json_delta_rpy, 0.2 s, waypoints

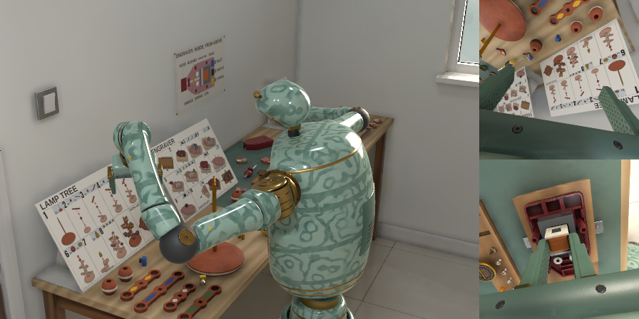R 238 -706 90, 0 1 -100, -99 13 1, 26. L 456 319 375, 24 -43 -87, 87 49 -1, 110. Base. Camera -324 1668 1079, 31 -87 -38, -94 -34 1

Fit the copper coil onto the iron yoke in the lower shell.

{"right": {"position": {"x": 0.0, "y": -1.3, "z": -0.9}, "grip": 0.22}, "left": {"position": {"x": 0.0, "y": 0.2, "z": -0.1}}, "base": {"forward": 0.0, "left": 0.1, "turn_left": 0.0}}
